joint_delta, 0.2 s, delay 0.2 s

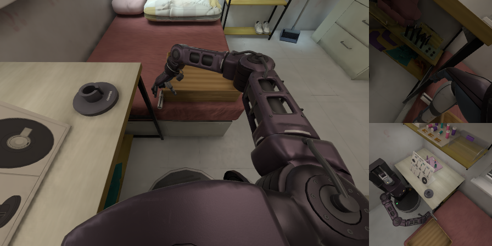R joints 83 24 -94 69 112 -58 -40, 550 -7 608, -12 -5 -99, 20 98 -8, 81, tips 12 -10 103, 20 88 105, 6 89 106, -8 33 56, -17 32 52. Torso joints 357. Base. Camera 116 -15 1062, 49 -10 -87, -20 -98 0

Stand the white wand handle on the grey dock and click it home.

R493510491518451560504470t501520501i500480501m500480499r499501499l499501499 B500500500
